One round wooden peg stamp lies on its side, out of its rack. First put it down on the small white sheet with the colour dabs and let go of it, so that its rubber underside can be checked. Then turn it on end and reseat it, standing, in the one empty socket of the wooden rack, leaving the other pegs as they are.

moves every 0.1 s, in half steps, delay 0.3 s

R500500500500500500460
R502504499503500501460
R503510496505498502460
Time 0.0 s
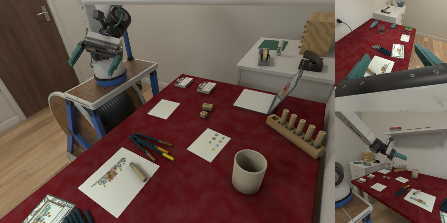C536 R436557390474534409405472516110

R506524490510494502500
R511538486517492503500
R515552481523490506460
R519562477528486506475
R520568474531484504500
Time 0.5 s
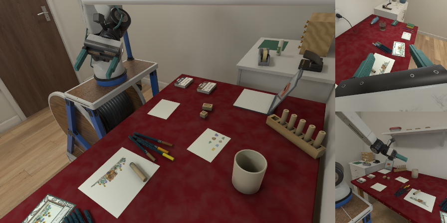C536 R438562388477540411405469511070

R520570474530482502500
R522572473530482501500
R522574473529480499500
R522576473528480497500
R522576473528480497500
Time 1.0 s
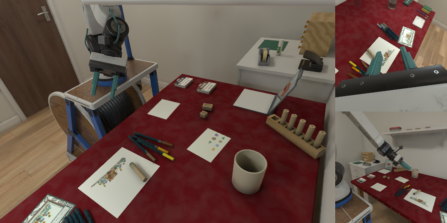C536 R443581380488563423407466487045

R523578470527478495500
R524582468525478492500
R526586467524478490500
R526588467523476488500
R527584468520476485500
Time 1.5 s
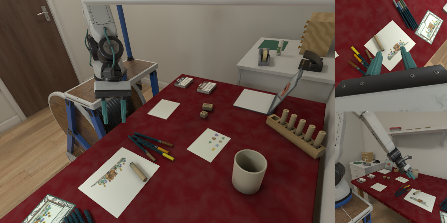C536 R449603372505581441411477461045

R525576469515478486500
R520560474511482486500
R513542482507486487500
R509524491504490491500
R506512495
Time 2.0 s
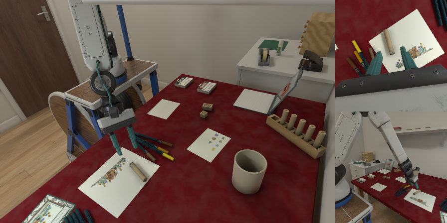C536 R456625364526587458420495441045

R501504497501498497500
R500500500
hold
hold
R499500498
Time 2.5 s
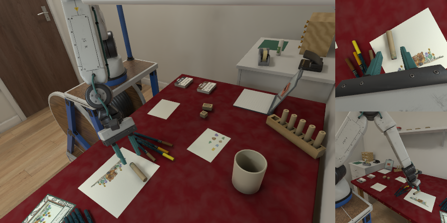C536 R457628362532587462423501437045

R503508496
R507518492498500501500
R511528486
R513538482
R514538484
R513532486
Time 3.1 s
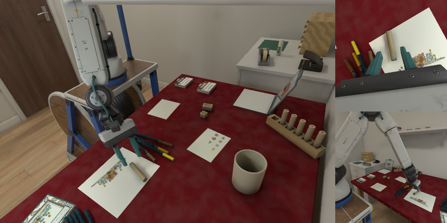C536 R458631361532587461423500437045

R509520491
R504512494500500500460
R501506497500500500460
R501504497500500500460
hold
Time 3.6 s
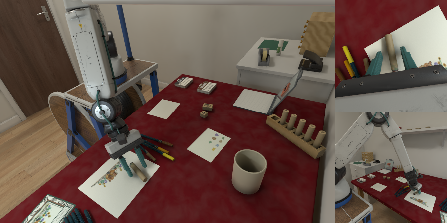C536 R462639357532587461423500437045

R500500500500500500460
R500498500500500500483
hold
hold
hold
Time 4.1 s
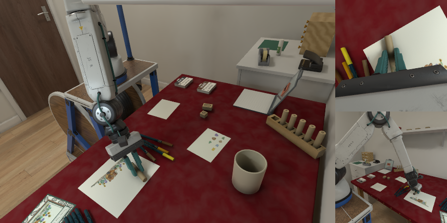C536 R462640357531587461423500437017

R501492502
R501482502497502499500
R504468503497506499500
R510458506498512501500
R521456510498518501500
R532464515501524502500
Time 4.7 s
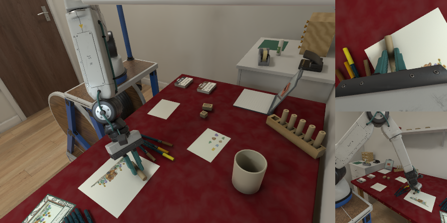C536 R462637357531586460422499438017

R544476520504528503500
R552486523505528502500
R551494525505526502500
R549498525503524501500
R553500525503526501500
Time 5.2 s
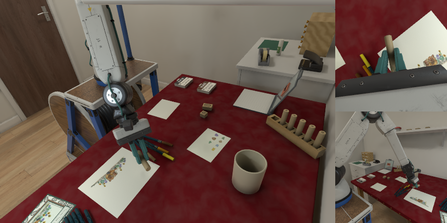C536 R471628361521587455411499455017

R556500525503528501500
R557500527503530501500
R557500527503530501500
R557500527503530501500
R557500527500530500500
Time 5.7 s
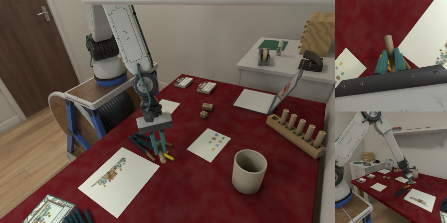C536 R485627367508588454402499480017

R557500527499530498500
R558500526499530498500
R557500524499532498500
R557500527497532499500
R557500527497534499500
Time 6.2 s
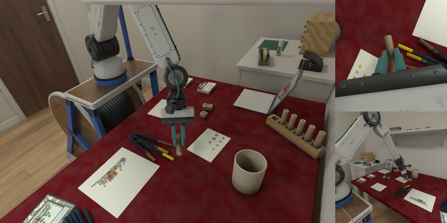C536 R501627375495589454400499509017

R557504527497534499500
R553512525497534499500
R549518522497534499500
R540526517497534499500
R531532513498534501500
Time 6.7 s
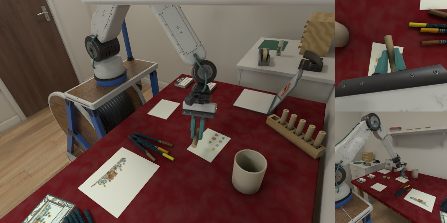C536 R517628382481588456408501540017

R521532510499532503500
R510530506501526502500
R503524501500516500500
R499518498501506502500
R500512500501502502500
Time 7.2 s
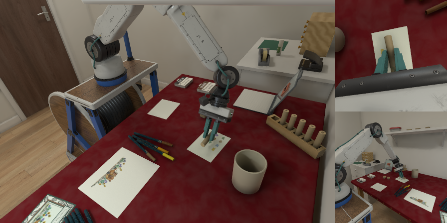C536 R525636386467587463426501567017

R500508500
hold
R500500500
hold
hold
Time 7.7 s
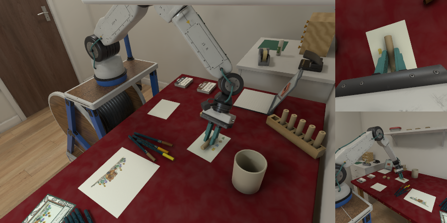C536 R526640386465587465429500571017

R500500500500500500528
hold
hold
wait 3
R500498500
R501494502
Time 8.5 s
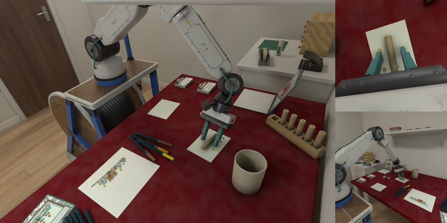C536 R526640386465587465429500571045

R505488504503500496500
R508480507507500492500
R505474506513500486500
R502472504519500481500
R499474498523500479500
R493482495526500476500
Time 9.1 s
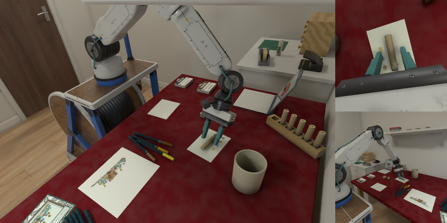C536 R527637387468589468429500571045

R487490488527500473500
R485492483525500474500
R485496483526500476500
R483496484526500476500
R483496484526500476500
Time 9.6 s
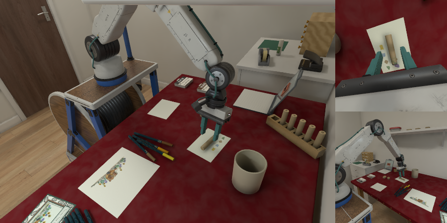C536 R525632386490599490429500571045

R483494484526500476500
R483496484525500474500
R483496484525500474500
R483496484527500475500
R485496483527500475500
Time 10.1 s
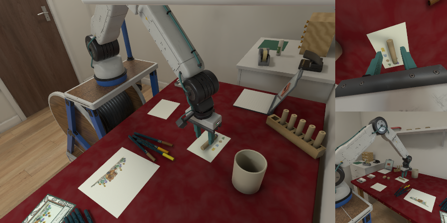C536 R521630381513598514429500571045

R486496485525500474500
R489498488522500477500
R491498491519500481500
R495500496513500486500
R497498499507502492500
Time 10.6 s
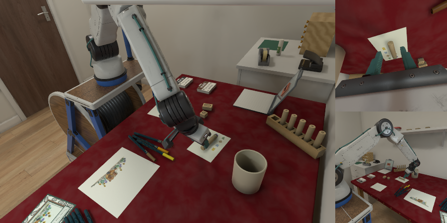C536 R516629377536586536429500571045

hold
R497500499502500499500
R500500500
R500500500
R501500502
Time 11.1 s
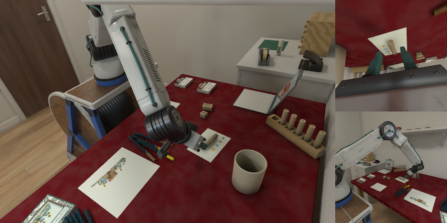C536 R515629376544579543430500571045

R505508504
R510518511
R518530518
R522536520
R519534519
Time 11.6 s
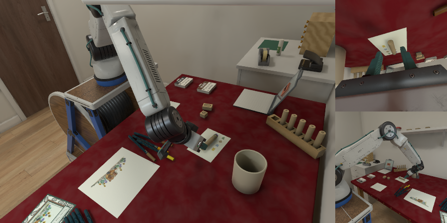C536 R516630377544579544429500571045

R514526515
R510518511
R505510506500500500460
R504504503500500500460
R504502503500500500460
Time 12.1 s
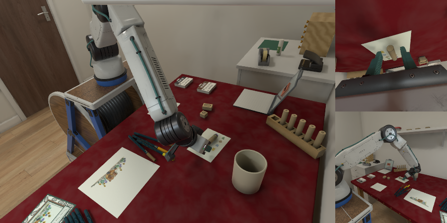C536 R521639381544579544429500571045

hold
R500500500500500500466
hold
hold
hold
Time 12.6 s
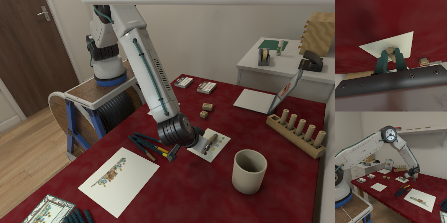C536 R522640382543579544429500571017

hold
R500492500
R500482500
R501464502496498500500
R503448501492494502500
R508432503483488502500
R514426506477484503500
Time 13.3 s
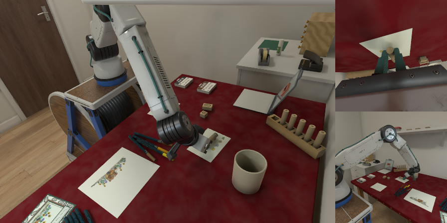C536 R522636382543579543429501570017

R522422509471482504500
R531424511468480503500
R540426513468480503500
R547430517471480504500
R553438520468480503500
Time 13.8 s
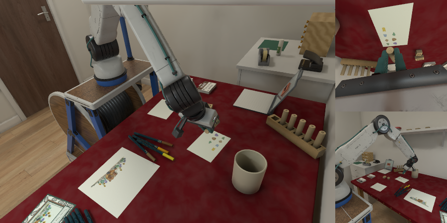C536 R527616384536589529419514557017

R557444520468480503500
R559452519468480503500
R558460517468480503500
R557468520468480503500
R557476520470480502500
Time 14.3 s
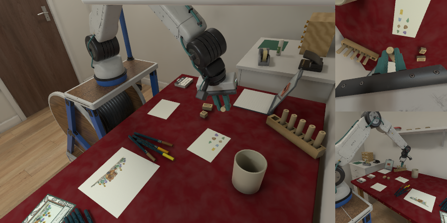C536 R541599389529596507409525534017

R557482520470480502500
R557490520468480503500
R558496522467480501500
R558500522468480503500
R557500520468480503500
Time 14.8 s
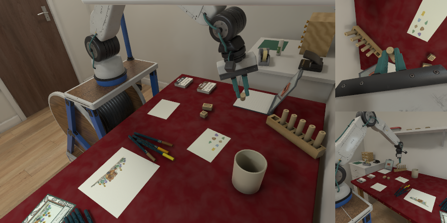C536 R557593394527595483404528508017

R557500520468480503500
R557498520468480503500
R557500520468480503500
R557500520469480500500
R557500520469480500500
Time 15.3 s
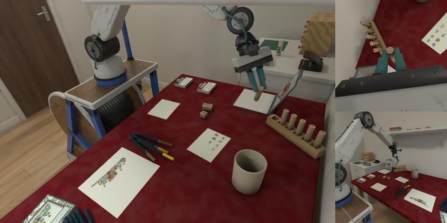C536 R574593400529587460405523481017

R555500519468480503500
R552502518468480503500
R544504516468480503500
R535510511470482502500
R527512509476484501500
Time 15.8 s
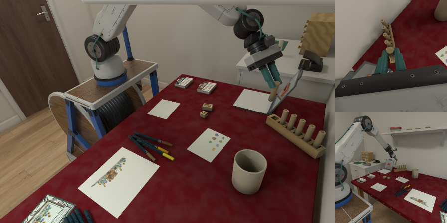C536 R589593405537573442410512458017

R519514506483488502500
R509510504489494501500
R503506501
hold
hold
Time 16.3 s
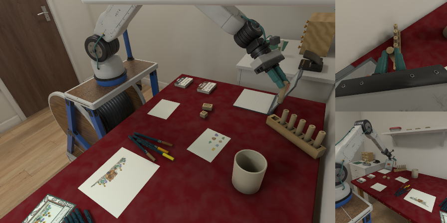C536 R596596407543561434416500446017

hold
R498508501
R497518499
R497532499501500502500
R497544499
R500548500
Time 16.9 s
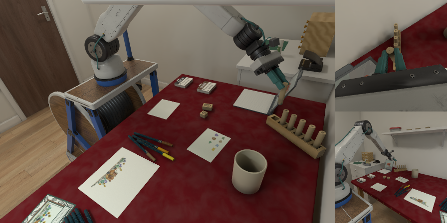C536 R595599407543561434416500446017

R500548500
R500542500
R500536500
R500530500
R500526500
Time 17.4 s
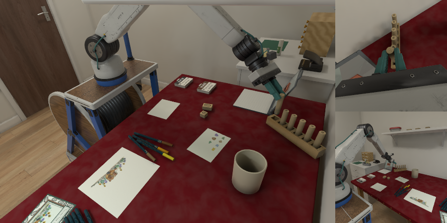C536 R595611407543562434416500446017

R498526501
R500524500
R500520500
R500518500
R498512501
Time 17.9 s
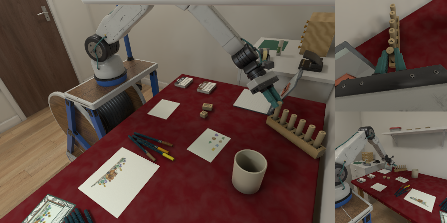C536 R595619407543562434416500446017

R500506500
R500502500
hold
hold
R500500500500500500523
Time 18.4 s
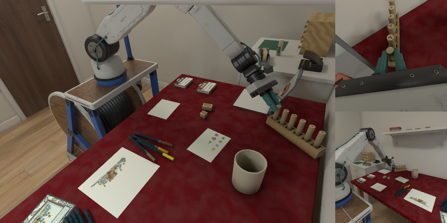C536 R595622407543562434416500446017

hold
hold
hold
hold
hold
R498498501
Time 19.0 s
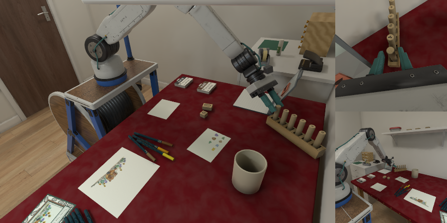C536 R595622407543562434416500446040

R497496504
R494490510
R490486516
R486480521
R481476525
R479464533500500500540
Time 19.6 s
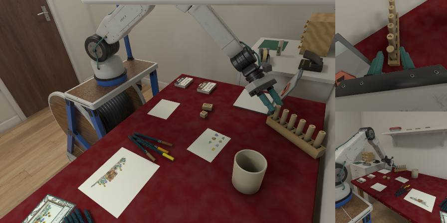C536 R594620409543562434416500446040

R477458539
R475450540
R474444536
R476444532
R483450529
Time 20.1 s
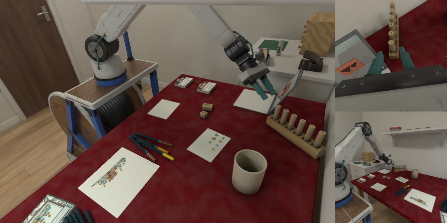C536 R588610418543562434416500445040

R488462520
R490474512
R496488506
R499496503
hold
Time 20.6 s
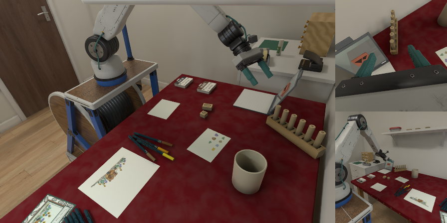C536 R584598425543562434416500446080

hold
hold
hold
hold
hold
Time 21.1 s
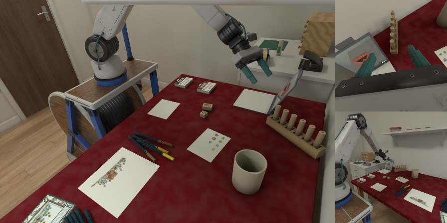C536 R583597425543562434416500446080

hold
hold
hold
hold
hold
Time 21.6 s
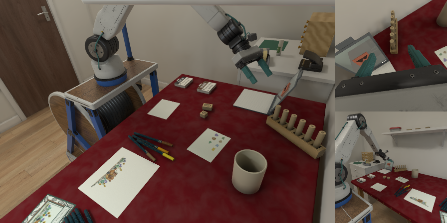C536 R583597425543562434416500446080

done
